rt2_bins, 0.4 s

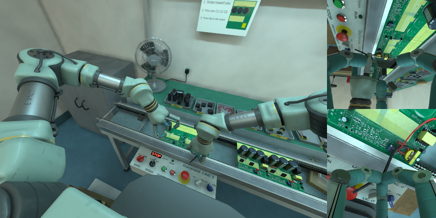R 444 15 107, 6 -3 -100, -3 -100 2, 0, tips 0 -6 134, 4 4 132, -7 5 134. L 454 174 215, 12 -50 -86, 73 63 -26, 49, tips 0 33 134, 28 -16 134, -28 -16 134. Base. Head 22 42. Camera 104 77 684, 68 26 -68, 38 -93 3

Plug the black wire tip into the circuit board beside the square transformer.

0 129 120 130 122 112 180 231 128 128 128 128 128 128 128 128 128 128 128 128 128 128 128 166 128 128 128 128 128 128 128 128 128 128 128 128 128 128
